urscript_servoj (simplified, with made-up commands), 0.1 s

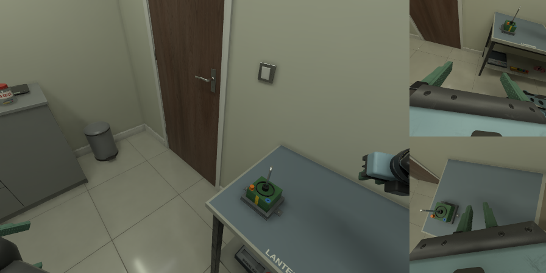R joints 80 48 -57 110 -131 88 54, 569 -267 271, 59 -3 -81, -6 -100 0, 24. L joints -36 15 68 136 -79 73 -55, 201 447 199, 76 -37 -53, -45 -89 -4, 110. Torso joints 488. Base. Camera 135 27 628, 77 25 -58, 31 -95 0
right: servoj([1.3965, 0.8414, -0.9875, 1.9178, -2.2883, 1.5367, 0.9418])
right: rq_move(199)
left: servoj([-0.6289, 0.2609, 1.1790, 2.3691, -1.3774, 1.2718, -0.9537])
left: rq_move(0)
set_torso([0.488])
set_base([0.000, 0.000, 0.0000])

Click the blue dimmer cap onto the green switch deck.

right: servoj([1.4203, 0.9064, -0.9442, 1.9163, -2.2460, 1.5821, 0.9470])
left: servoj([-0.6290, 0.2618, 1.1784, 2.3686, -1.3785, 1.2717, -0.9530])
set_base([0.000, 0.000, 0.0002])
